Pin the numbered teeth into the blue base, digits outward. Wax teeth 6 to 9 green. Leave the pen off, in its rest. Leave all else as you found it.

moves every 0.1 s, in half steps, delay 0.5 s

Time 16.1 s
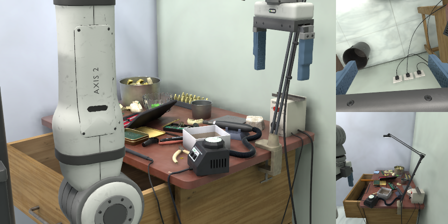C516 R552551479500600499451501587110e471492434

hold
R502500500500504498500
R506498502500510494500
R514496504500522486500
R522496504500534478500
R526496504500544472500
R530494503501548468500
R530492503501550466500
R530492503501550466500
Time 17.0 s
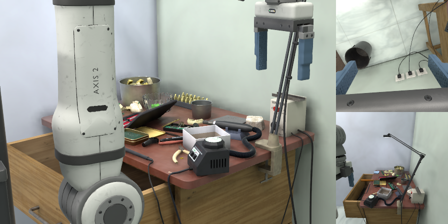C516 R553551479503600499456502590110e471492434

R530494503499550468500
R530494503499550468500
R528492504499550468500
R526492502501548470500
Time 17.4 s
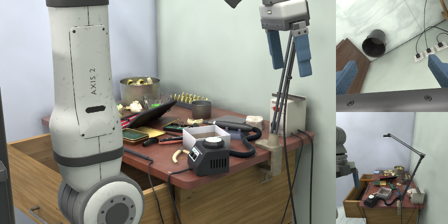C516 R559550480525597495491508599110e467493431

R522494500502538476500
R516496500500526482500
R508496500500516490500
R502498500
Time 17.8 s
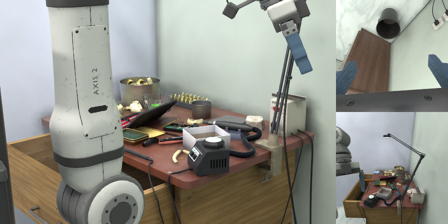C516 R564548480541590484523506597110e468493431

hold
hold
hold
B500500502
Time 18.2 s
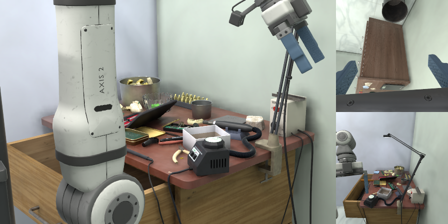C516 R568547481549583473547500588110e471492434

B500500507
B500500515
B500500526
B500500537
R500500502 B500500547
B501500556
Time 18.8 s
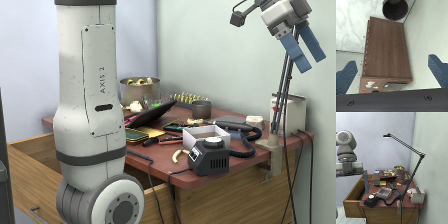C516 R568547480549583473548500588110e471492434

R498500502 B501501565
B501501575
R498500502500498500500 B500501584
B500501591
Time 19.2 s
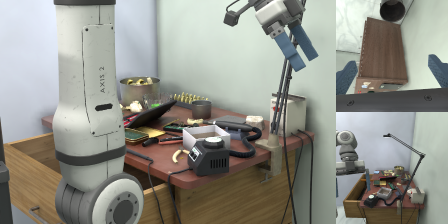C516 R565547487551583476542500591110e471492434

B501502599
B501502605
B501503611
B501503617
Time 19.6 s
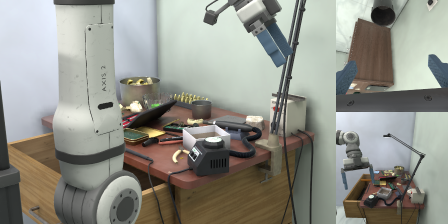C516 R557547499553583482532500595110e470492436

R500500502 B501503621
B500504625
R498500502 B501505626
B500504627
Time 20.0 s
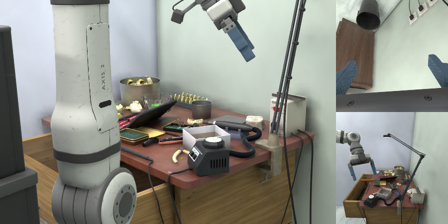C516 R539547518556583495509500600110e468492438

B500506626
B501507620
B499505618
R504496492502500500500 B501509615
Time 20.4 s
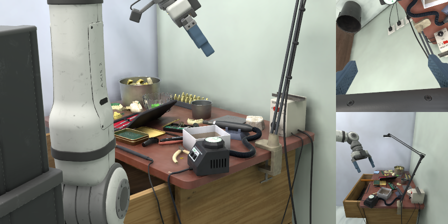C516 R515547536556583508485500599110e466492440

B501509610
B499506605
B502510600
B502508594
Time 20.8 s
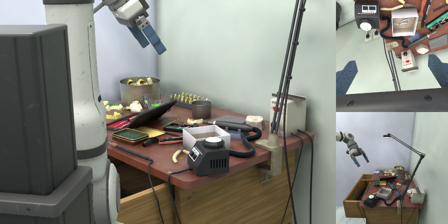C516 R489547545552583521462500593110e464492441

R508498498 B500507589
B502510580
B500508574
R508498498 B499508568
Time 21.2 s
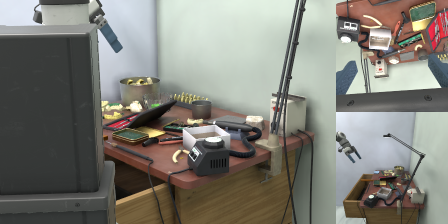C516 R459547549545582534441499581110e460492441

B500510559
B499509551
R504498500 B499510543
B498510533
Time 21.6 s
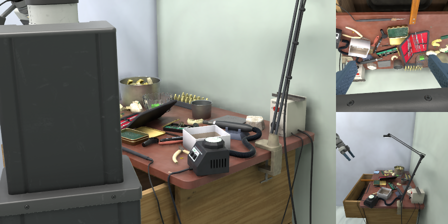C516 R435547548539582541427500568110e457492442

R500500502 B498510523
hold
R502500500500502500500
hold
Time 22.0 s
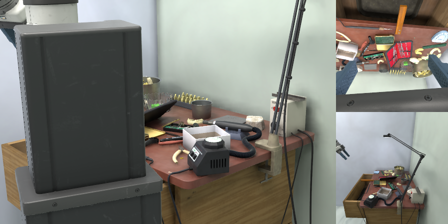C516 R421547544533582546419500558110e456492442

hold
R500500500
hold
hold
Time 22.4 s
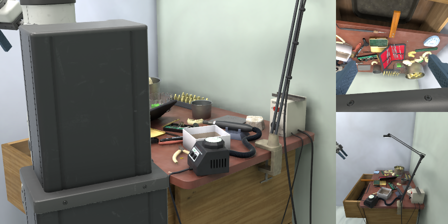C516 R416547543531582547416500555110e454492442

R500498500 B500500500
R500490500e500492500
R498478502e500476500
R502462498e500462500
R502448498e500456500
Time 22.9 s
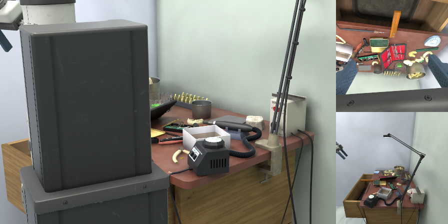C516 R416547543531582547417500555110e454492442

R500446502e500456500
R500448500e500456500
R500454500e500456500
R500458500e500456500
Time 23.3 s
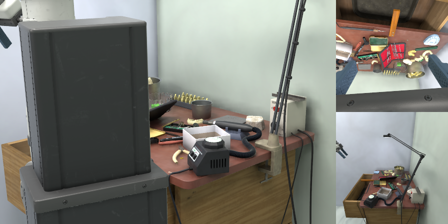C516 R416542543531582547417500555110e454488442

R500460500e500456500
R500458500e500456500
R500456500e500456500
R500456500e500456500
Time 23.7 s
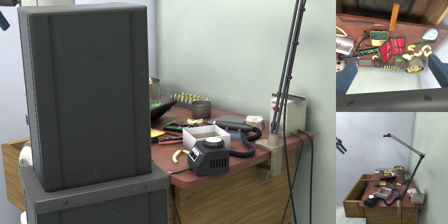C516 R416533543531582547417500555110e454482442

R500462500e500456500
R500472500e500460500
Re500476500
hold
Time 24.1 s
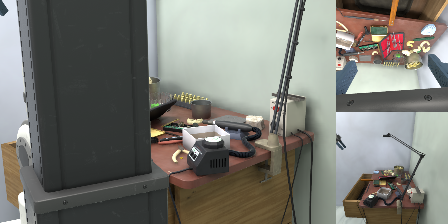C516 R416524543531582547417500555110e455473442

hold
hold
hold
R512508500498502502500
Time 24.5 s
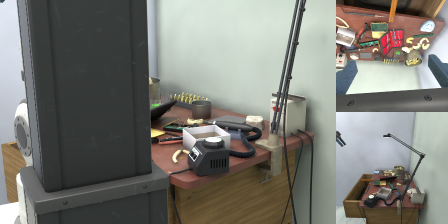C516 R416518543531582547417500555110e454464442

R528522498498504502500
R554544497494508504500
R576564495492512506500
R592576494490516508500
R598582492490516508500
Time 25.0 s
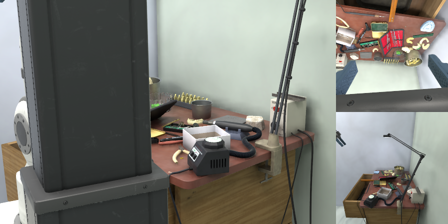C516 R416518543531582547417500555110e454463442

R598584492490516508500
R598584494490516508500
R598582494490518508500
R600584494490518508500
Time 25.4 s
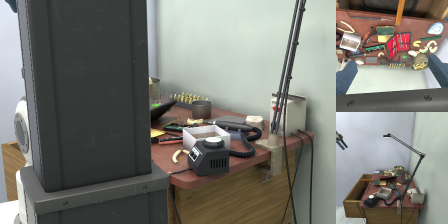C516 R426526542531585543420500559110e456463440

R598584494490516508500
R598584492490516510500
R598584494492516510500
R598584494492516510500
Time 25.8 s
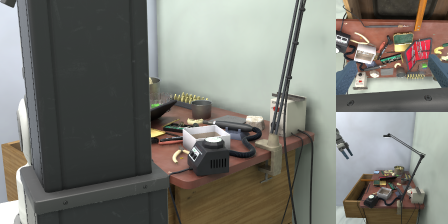C516 R446543541530590533427499568110e456463438

R598584494492516510500
R598582494492518510500
R594580496492516508500
R586572497494514508500
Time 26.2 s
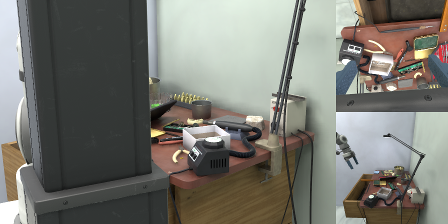C516 R466560540527594523435500576110e454463444

R564554499496510506500
R540534499498506504500
R518516500
hold
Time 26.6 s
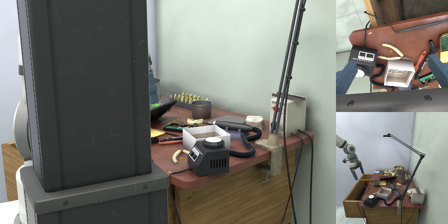C516 R486578539521597515445499583110e458464458

hold
R500498500500502500500
hold
hold
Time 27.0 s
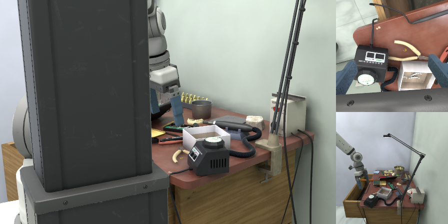C516 R500590538517598510452500587110e466468471

B503500501
B509500502
R498500502 B515500504
B521500507
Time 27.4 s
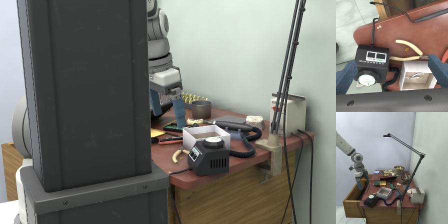C516 R500590538517598510452500588110e466468471

B527500511
B534500513
B539500514
B543500515
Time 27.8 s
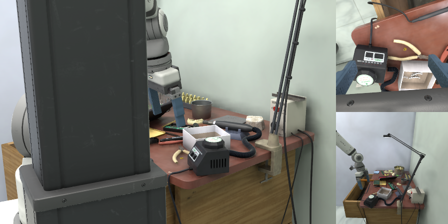C516 R499590540517598510452499588110e465468472

B548501517
B552501519
B555501519
B556501520
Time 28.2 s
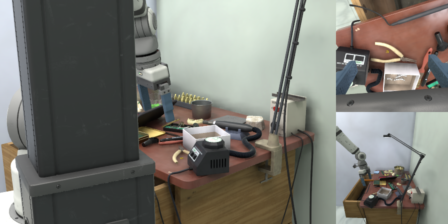C516 R492590552517598510451499587110e460468482

B558502521
B559502521
B559502520
B558502520
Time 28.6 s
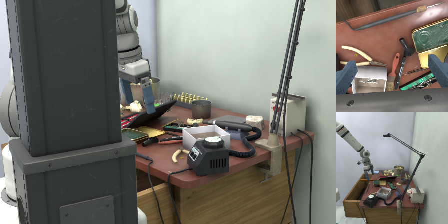C516 R479590571517598511448500585110e450468499

B556503519
B554503517
B551503514
B547503510
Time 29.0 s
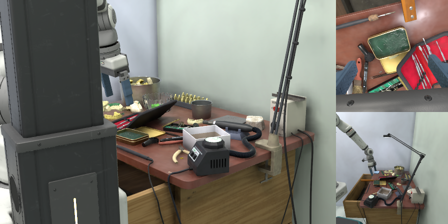C516 R463590593516598511444500583110e437468520

B543503507
B538503505
B533503502
B527503500
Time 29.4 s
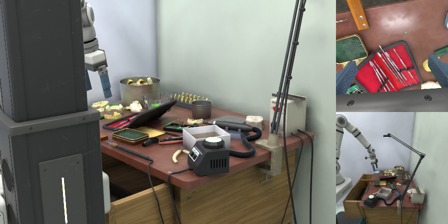C516 R445590614515598512439500579110e423468540

B521504498
B515504497
B508504496
hold
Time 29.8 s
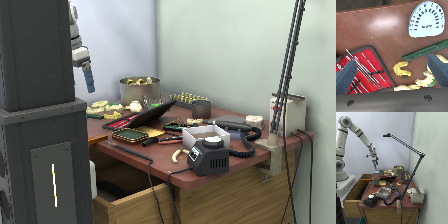C516 R431590629515598513436500577110e412468555

hold
hold
hold
R494514506498500502489 B500500500
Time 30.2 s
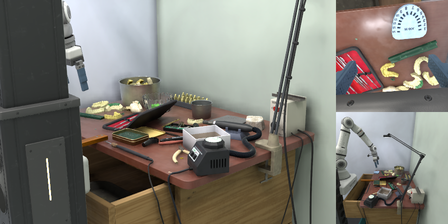C516 R426590636515598513435500576110e406468563

R486532512496500504500
R474560526494500506500
R469576533492500510500
R472570528492500508500
